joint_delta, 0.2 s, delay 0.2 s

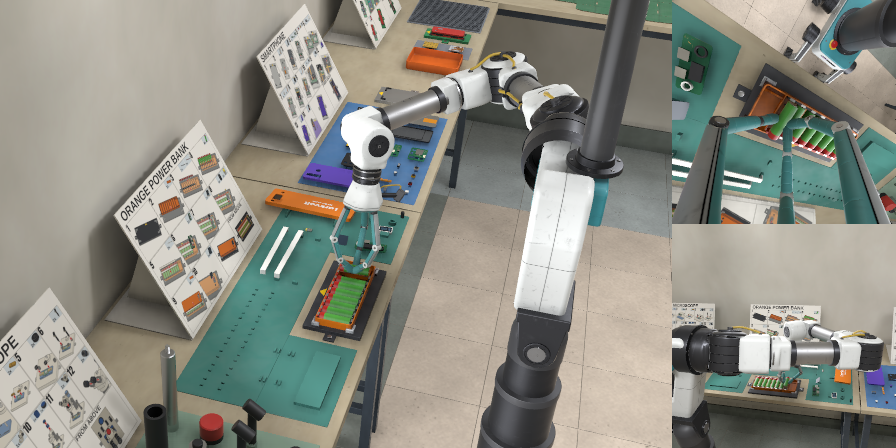R joints 63 71 -81 112 -96 71 128, 402 -249 44, 0 19 -98, -2 98 19, 10, tips 0 -15 197, 3 9 195, -4 9 195. Torso joints 405. Base. Camera 65 1356 1227, 20 -81 -55, -96 -27 6

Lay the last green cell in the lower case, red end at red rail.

R488496496492492485494539t500533485i468476479m532476479 B500500500
